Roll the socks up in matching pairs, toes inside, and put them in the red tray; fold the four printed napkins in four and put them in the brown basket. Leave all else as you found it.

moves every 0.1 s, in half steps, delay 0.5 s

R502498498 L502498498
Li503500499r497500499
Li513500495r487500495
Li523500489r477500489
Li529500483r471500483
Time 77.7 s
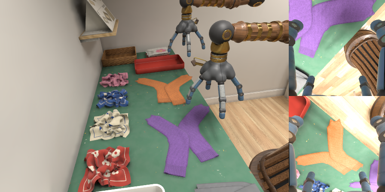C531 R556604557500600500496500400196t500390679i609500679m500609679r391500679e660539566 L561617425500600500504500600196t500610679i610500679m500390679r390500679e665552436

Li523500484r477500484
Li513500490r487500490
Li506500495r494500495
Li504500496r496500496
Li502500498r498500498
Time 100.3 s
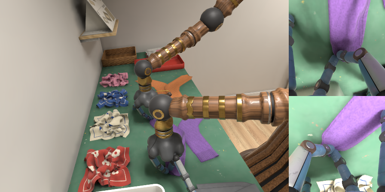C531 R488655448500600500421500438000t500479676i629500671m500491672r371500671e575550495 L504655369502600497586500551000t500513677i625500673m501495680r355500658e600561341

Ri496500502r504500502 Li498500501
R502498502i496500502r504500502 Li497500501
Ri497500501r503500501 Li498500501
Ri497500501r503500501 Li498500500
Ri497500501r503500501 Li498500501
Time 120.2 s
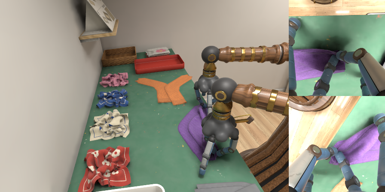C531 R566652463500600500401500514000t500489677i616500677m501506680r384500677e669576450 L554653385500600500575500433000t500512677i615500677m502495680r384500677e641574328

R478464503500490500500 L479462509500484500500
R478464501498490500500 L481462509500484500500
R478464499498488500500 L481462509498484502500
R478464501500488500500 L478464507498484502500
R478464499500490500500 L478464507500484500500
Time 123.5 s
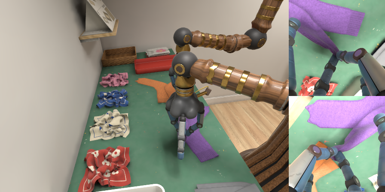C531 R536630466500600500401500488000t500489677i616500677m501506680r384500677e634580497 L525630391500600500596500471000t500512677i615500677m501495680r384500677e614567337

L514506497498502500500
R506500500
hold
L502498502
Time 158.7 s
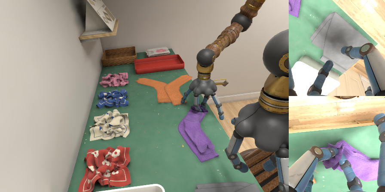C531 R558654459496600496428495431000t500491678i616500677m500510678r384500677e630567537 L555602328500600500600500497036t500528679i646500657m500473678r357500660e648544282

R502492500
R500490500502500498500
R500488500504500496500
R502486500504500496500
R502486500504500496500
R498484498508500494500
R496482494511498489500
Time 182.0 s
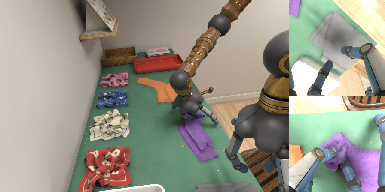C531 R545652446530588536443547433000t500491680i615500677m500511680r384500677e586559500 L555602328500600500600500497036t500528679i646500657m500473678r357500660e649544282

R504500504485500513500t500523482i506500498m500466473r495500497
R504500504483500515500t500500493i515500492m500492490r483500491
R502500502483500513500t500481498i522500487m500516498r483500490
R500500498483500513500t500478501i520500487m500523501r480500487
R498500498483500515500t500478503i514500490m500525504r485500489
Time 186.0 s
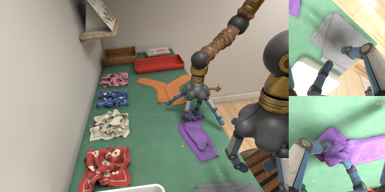C531 R543652443487598485437480425044t500469679i646500658m500532679r354500657e623568530 L555602328500600500600500497036t500528679i646500657m500473678r357500660e648544282

R502484502
R502486502
R500490502
hold
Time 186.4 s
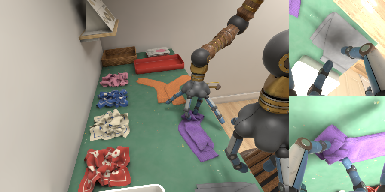C531 R543649443486598484437479425046t500466680i646500658m500532679r354500657e623568531 L555602328500600500600500497036t500528679i646500657m500473678r357500660e649544282

hold
hold
R515498515504492498500
R528496528508484496500
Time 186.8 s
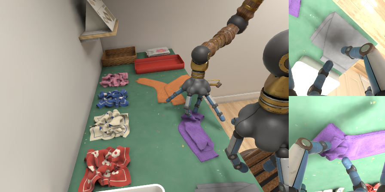C531 R543646443486598484437479425044t500468679i646500658m500532679r354500657e622567531 L555602328500600500600500497036t500528679i646500657m500473678r357500660e649544282

R530496534508482494500
R528498530508484494500
R519506517504490496500
R508516508
R502520502
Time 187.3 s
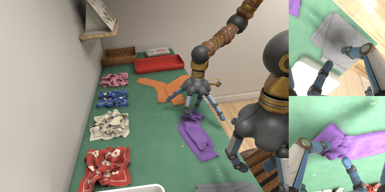C531 R545646445488598486440481422044t500468679i646500658m500532679r354500657e621566534 L555602328500600500600500497036t500528679i646500657m500473678r357500660e649544282

R500518500
R502518500
R502518502
R502514502
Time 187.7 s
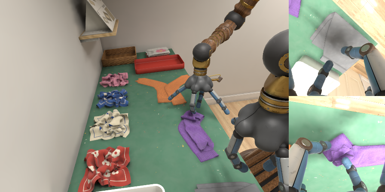C531 R550646450492599489447486416044t500468679i646500658m500532679r354500657e621563538 L555602328500600500600500497036t500528679i646500657m500473678r357500660e649544282

R502510502
R502508502
R502508502
hold
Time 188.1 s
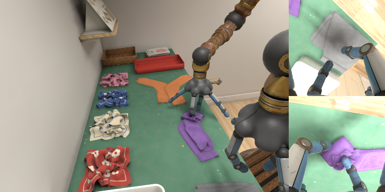C531 R550651450493599489447487416044t500468679i646500658m500532679r354500657e621564537 L555602328500600500600500497036t500528679i646500657m500473678r357500660e649544282

hold
hold
R500500500t500503500m500497500
R498500496t500505500m500495500
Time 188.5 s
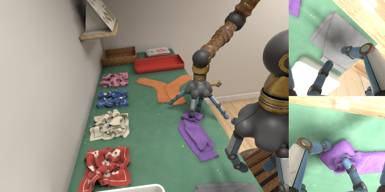C531 R549653450493599489447487416044t500468679i646500658m500532679r354500657e621565536 L555602328500600500600500497036t500528679i646500657m500473678r357500660e649544282

R498500496498500500500t500505500
R500500496496500502500t500505500m500495500
R500502498t500505500m500495500
R498502496t500505500
R498500496498500502500t500505500m500495500
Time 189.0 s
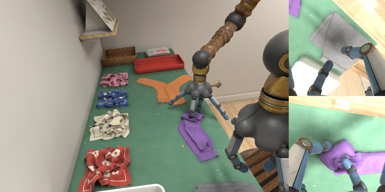C531 R549654450493599489447487416039t500471679i646500658m500529679r354500657e621565536 L555602328500600500600500497036t500528679i646500657m500473678r357500660e649544282

R500500496t500505500m500496500
R500500498498500500500t500506500m500496501
R500502496498500500500t500506499m499496500
R498502496498500502500t500506499m500495500
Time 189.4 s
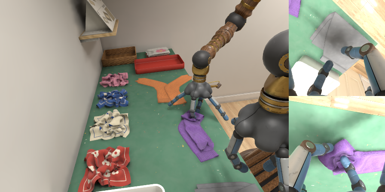C531 R548654449492599487447484416027t500477679i646500658m500523679r354500657e621565536 L555602328500600500600500497036t500528679i646500657m500473678r357500660e649544282

R498502496498500502500t500505500m500495500
R498502496496500502500t500505500m500496500
R500502496t500505500m500495500
R500502496t500505499m499495500
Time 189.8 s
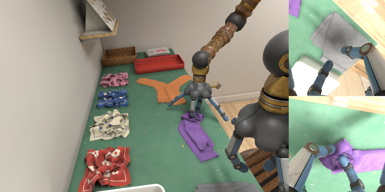C531 R548654448491598485448483417015t500483679i646500658m500518679r354500657e621565535 L555602328500600500600500497036t500528679i646500657m500473678r357500660e649544282

R500502494498500500500t500501499m499495500
R500504496t500509496m499492496r501500501
Rt500521488i495500505m499477484r505500504
Rt500531479i492500506m499464471r508500506
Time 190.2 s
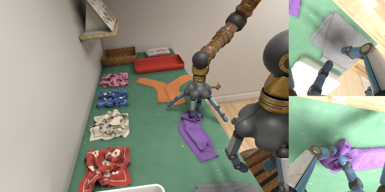C531 R547654447489598484448480417007t500487680i646500658m501514679r354500657e622565536 L555602328500600500600500497036t500528679i646500657m500473678r357500660e649544282

Rt500533476m499460466r508500506
Ri490500508r508500506
Ri494500504m499461467r508500506
Ri497500502r508500505
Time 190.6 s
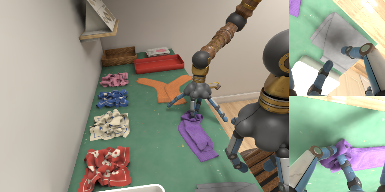C531 R547654446489598483448480417003t500488680i645500658m501511679r355500658e622565535 L555602328500600500600500497036t500528679i646500657m500473678r357500660e648544282

Ri498500501r508500505
R502502498502500500500i495500503r508500505
R500496496510500495500r507500504
R498490494517500489500i495500503r507500504
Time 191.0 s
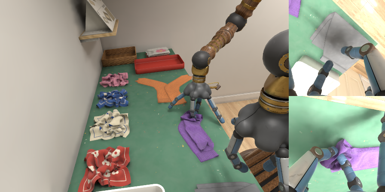C531 R547654446489598483448480417001t500489680i632500669m501510678r365500666e622565535 L555602328500600500600500497036t500528679i646500657m500473678r357500660e648544282

R498488492523500485500i496500502r507500504
R498486492525500485500i496500502r506500503
R498484494523500487500i497500502r506500503
R500484494523500487500i496500502
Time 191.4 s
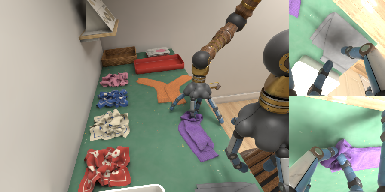C531 R546653446490599486448483416001t500489680i627500672m501510678r375500672e620566534 L555602328500600500600500497036t500528679i646500657m500473678r357500660e649544282

R498486492523498487500i497500501m499461468
R495490490521496489500i499500500
R493492488519496489500i498500500
R495492488519496489500i497500501
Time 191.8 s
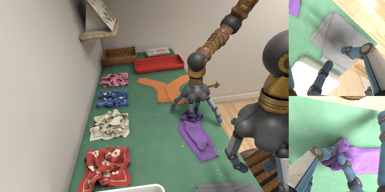C531 R546651445502600503447503415001t500489680i623500674m501510678r382500676e609565524 L555602328500600500600500497036t500528679i646500657m500473678r357500660e648544282

R495492488519494491500i496500502
R495490488519494491500
R495490488519496489500
R495492488518496491500i499500500
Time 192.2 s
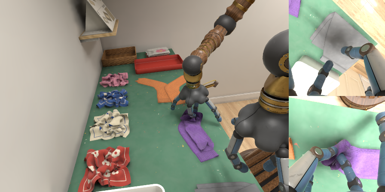C531 R545648443511598519450522416001t500489680i619500675m501510678r384500677e597562514 L555602328500600500600500497036t500528679i646500657m500473678r357500660e649544282

R500496494512498495500
R500498500
R500498504500500500500
hold
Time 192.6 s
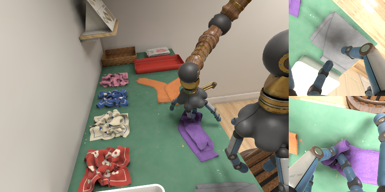C531 R544646440519592534456539419001t500489680i616500677m501509678r385500677e586558502 L555602328500600500600500497036t500528679i646500657m500473678r357500660e649544282

R502498500500498500500
R500500492508496496500
R495502486518496491500
R493502482521494489500
